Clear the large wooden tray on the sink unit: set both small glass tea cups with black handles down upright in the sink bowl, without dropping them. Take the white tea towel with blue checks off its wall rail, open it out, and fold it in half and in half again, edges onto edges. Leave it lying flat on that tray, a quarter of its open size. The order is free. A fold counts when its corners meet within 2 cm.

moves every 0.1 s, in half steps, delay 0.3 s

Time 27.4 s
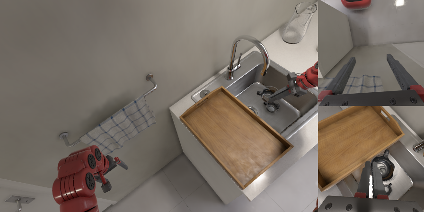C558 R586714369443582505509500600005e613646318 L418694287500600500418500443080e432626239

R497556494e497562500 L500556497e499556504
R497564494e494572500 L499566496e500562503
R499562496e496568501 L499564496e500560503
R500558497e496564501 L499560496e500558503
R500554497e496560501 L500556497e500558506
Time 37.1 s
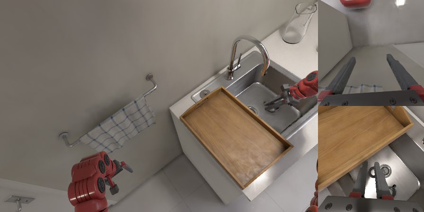C558 R586731369443582506510500600016e614659318 L418709287500600500418500443080e432641239

R384486518535480518500 L464580565561500484500
R387484518538484518500 L464582562562498494497
R381480515541490518500 L461582560562492505500
R380478516541494515500 L458580557559488514497e518608450
R395478512534498514500 L464564545548486519500e525582460
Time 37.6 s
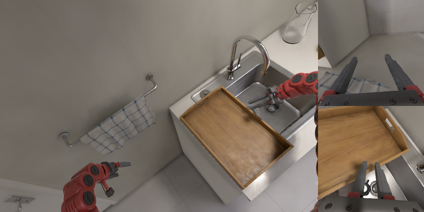C558 R569730372434575508497486599019e609665318 L413722299518594528419530449071e422661233

R419482510528502511500 L466544531537486522500
R441486512523506508500 L475530523527486521500
R446488509521506507500 L480522520524488521500e531548486
R449490509518506507503 L482518519523488520497e542564497
R458492506514506506500 L486512517517492517500e554566508
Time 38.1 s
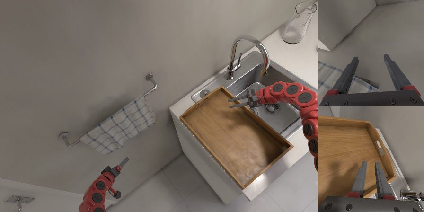C558 R543727376425562523493458590019e601672311 L404740311508575566419544460065e424682223

R469492506510508504500 L490504513513494513500e551554514
R466490500510504504500e476524485 L493502507507494510500e544540518
R463490497510500504500e463552480 L496506499504494507500e541534515
R473490502510504504500e449574475 L493508496503494508500
R483488509509508503500e436576476 L493508499503494508500e533522513
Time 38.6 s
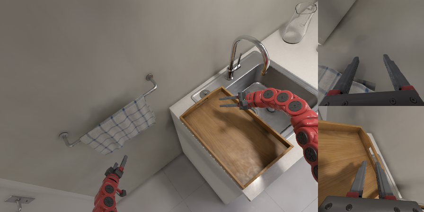C558 R533725378424555534499447585022e596676307 L400744316494565576417539461062e433693223

R486490509509510503500e425568479 L492502500506494508500e526520511
R484498504506508503500e422558482 L494502500506496508500
R482502502506508503500e429544486 L494502500506496508500
R480504500506508503500e442532488 L494502500504496507500e520516508
R477500500506506503500e449524489 L496502501504496507500
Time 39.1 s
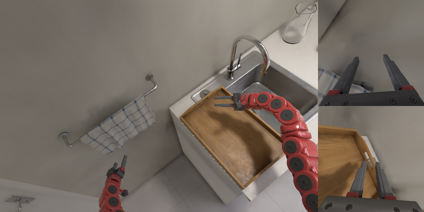C558 R528723379423551539503442581022e586688302 L399745316488563577416535458062e440699225

R479494502506506503500 L494502500503496508500
R475494503507506504500 L494502500504494510497
R458486509513514507500 L492504503506492517500e541526515
R435484512520524511500 L487506501509488528500e562540522
R415482509526532514500 L482506502510482538496e578548524
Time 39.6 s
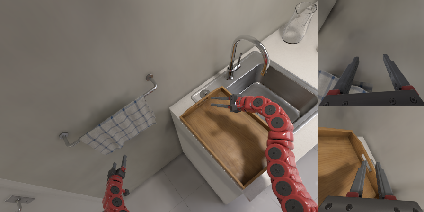C558 R524724380424547545509439578022e572696299 L397746317482559579416532457062e445702227

R411482505527538515500 L479504493510478547500
R414480499528542514503 L483498489509478554497
R421482492527542513500e376554412 L486490480505478561500
R426486484526540511504e398560413 L493484476500478565497e582566502
R436480479528538508500e417556416 L496480470495478568500e574574497
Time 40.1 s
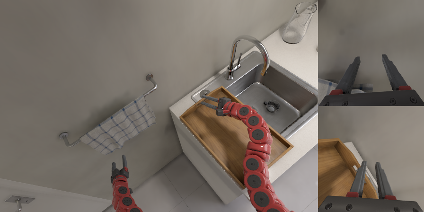C558 R509721383430533564527430566022e549702290 L394748318464548580415517451056e457710231

R448476476531536505500e432548421 L498466467493480572497e561572487
R450478468533532504500 L501454467491482575500
R449478461534528500500 L504448465489484576497
R449478455534526497500 L508440469488486578500
R449474452537524494503 L514434474486488579497
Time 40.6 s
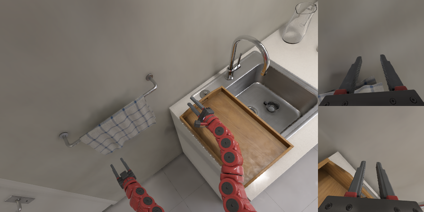C558 R495718380450514585548422541026e528713272 L392745313436525572424477440047e474723231

R444476445540520491500 L514426480486490579500
R442478440544514487500 L514418486486492579497
R436474434547510484500 L510408493486494579500
R429464430552506481500 L507402499485494581497
R419460426558500481500 L509398506485494581500
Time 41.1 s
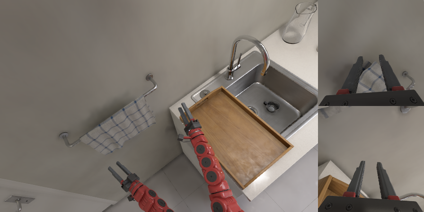C558 R484714371466492594549414511029e521724259 L394733307424491565455435439041e480733226

R408462420561492481503 L507400510485494578497
R399458417565484480500 L509398514485496578500
R398460416562480480500 L506398514486496574500
R427472437545484486500 L506430508490498552500
L504464504496498527500
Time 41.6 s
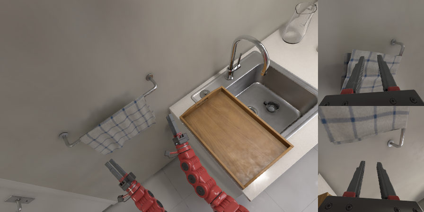C558 R467708356465462585537411475031e523735259 L396714307437458565502415447032e471735224

L503486500
hold
hold
hold
hold
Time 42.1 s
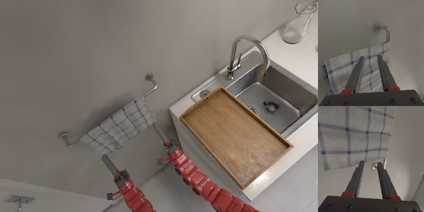C558 R453702344453443567533418453032e522735264 L396700309453443567533418453032e461733225

R501498499
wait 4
R504500501 L503496497
hold
hold
R503498500
hold
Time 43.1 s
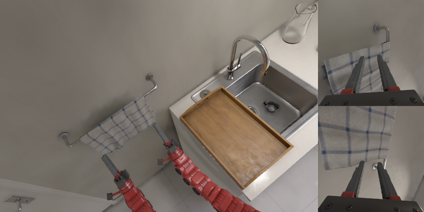C558 R453703345453443567533418453032e522735264 L396700309453443567533418453032e461733225

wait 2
R501504499e497506500 L501502499e497502503
R501516499e497518500 L501514499e497514503
R501532499e497534500 L501532499e497532503
R501548499e497546503 L501548499e494546500
R501562499e497552503 L501562499e492554500
R501560499e497554503 L501558499e493554501
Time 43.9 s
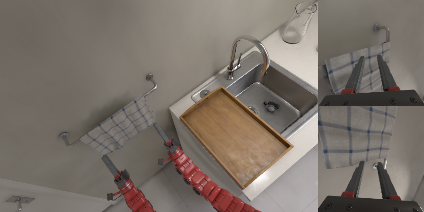C558 R454704345453443567533418453032e522737264 L396701309453443567533418453032e461734225

R501556499e497554503 L501554499e494554500
R503550497e496554501 L503550497e496556501
R503554497e496556499 L503554497e494558500
R501552499e494556497 L501556499e493558499
R503552500e493558496 L501554499e494558500
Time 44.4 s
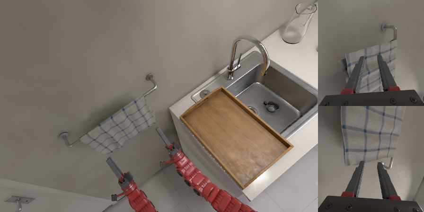C558 R454717345453443567533418453032e522748265 L396714309453443567533418453032e461745225

R503548500e494556497 L501548499e494556500
R501538499e496552496 L501538499e497552500
R501522499e494534497 Le497536500
L503506500
R501500499
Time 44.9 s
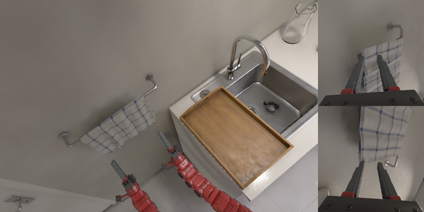C558 R454728345453443567533418453032e522760265 L397725309453443567533418453032e461757225

hold
hold
L501500499
L501498499
R492492511 L494492509
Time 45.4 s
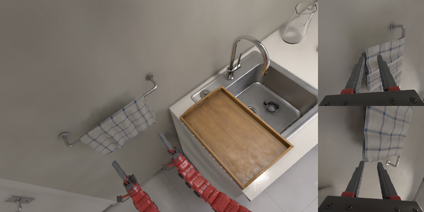C558 R454732345453443567533418453032e522764264 L396729309453443567533418453032e461762225

R478484528 L485484524
R469476540 L478476534
R468472541 L475472537
R475468537 L476470536
R478468534 L478470534
R482466530 L480470528
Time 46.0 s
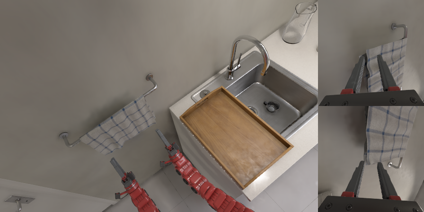C558 R450729350453443567533418453032e518762268 L394726313453443567533418453032e458760228

R485474524501500499497 L483474526499502501497
R490486516 L490486516499500501497
R494490509500500500500
R497496503500500500493 L499496501500500500492
R499502501500500500485 L500502503500500500490
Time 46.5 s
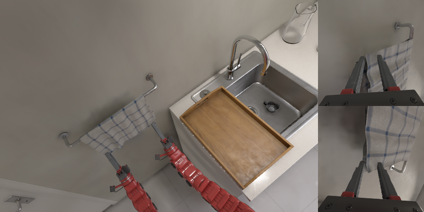C558 R445724357453443567533418453029e512755275 L389721320453443567533418453029e451752234

R499506501 L499504504500500500493
R497508503 L499506504
hold
R501502501
L501500499
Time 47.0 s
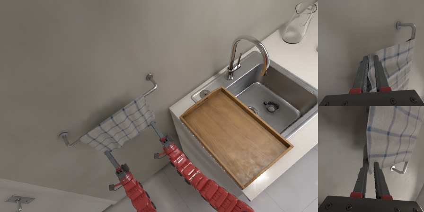C558 R444724358453442567533418452014e510753277 L388721321453443567533418453014e449751235

R501496499500500500493 L501498499500500500493
R501496499500500500493 L501498499500500500493
R501498499500500500493 L501498499500500500495
R501498499500500500495
hold
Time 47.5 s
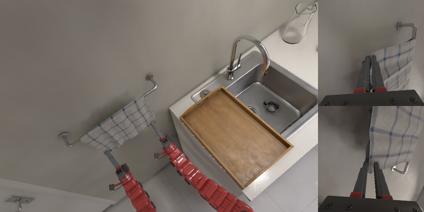C558 R444725358453443567532418453014e510752277 L388722322453443567533418453004e448750235

hold
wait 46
R503496497500500500511
hold
hold
hold
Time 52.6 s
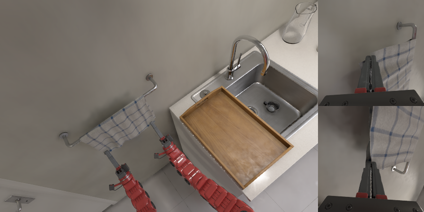C558 R444725358453443567532418453002e510752277 L388722322453443567533418453002e448750235

hold
hold
R501498499500500500487
hold
hold
hold
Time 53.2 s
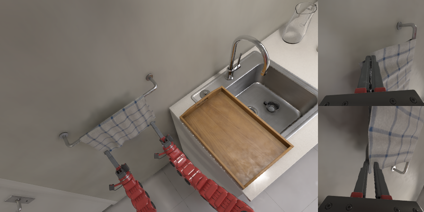C558 R444725358453443567532418453013e510753277 L388722322453443567533418453002e448750235

hold
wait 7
R515472482504500504500 L518476479507498501500
R528444463509498508500 L534452457513494504500
R536422449511496511500 L545430440517490506500
R539404446513496513500 L545416437518488507500
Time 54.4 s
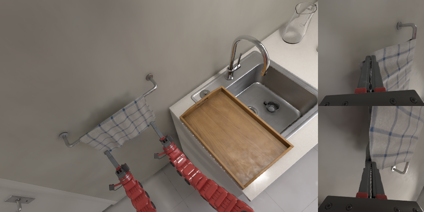C558 R444725358453443567532418453002e510753277 L388722322453443567533418453002e448750235

R534396452511494508500 L539402443518486507500
R529380459511494508500 L534388452516488507500
R524364464510494507500 L527366462514488506500
R521350467510494507500 L522350466511488503500
R521336470510494504500 L521342470511490500500
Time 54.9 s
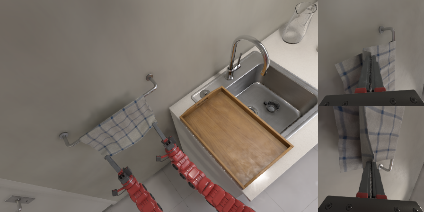C558 R450709349455436562538423449002e517756271 L395709312451435558539424448002e461755233

R520332472510494501500 L520336472510492499500
R518332473508494500500 L518334470510494499500
R518332473508494500500 L518332470507494499500
R520332472508496500500 L518330473507496499500
R521332473510496499500 L520330472507498499500
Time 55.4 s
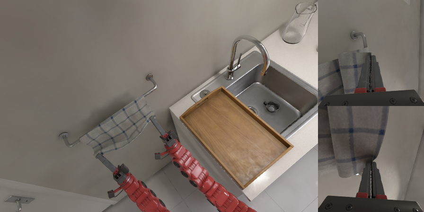C558 R454677343455431556543428446002e517748273 L400677305448430549544429445002e467745238

R521330473 L518334473506500500500
R520332472507498499500 L521330470
R520330472508498500500 L521332473503502503500
R518342473508498500500 L520338472503502506500
R514386480 L514388480
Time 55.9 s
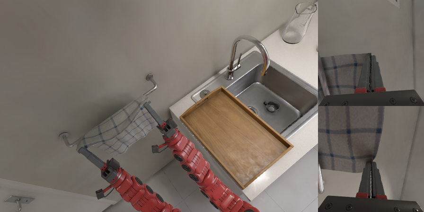C558 R458642338453428550545431443002e510730279 L404641299446428544545432443002e467726247

R506442489503500500500 L507444490
L504482496
L501496499
hold
hold
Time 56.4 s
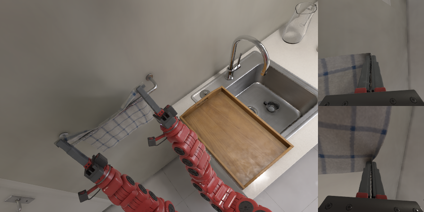C558 R461614333452426547545434441002e504709283 L407613295448426543546433441002e462707253

R503498497
hold
hold
hold
hold
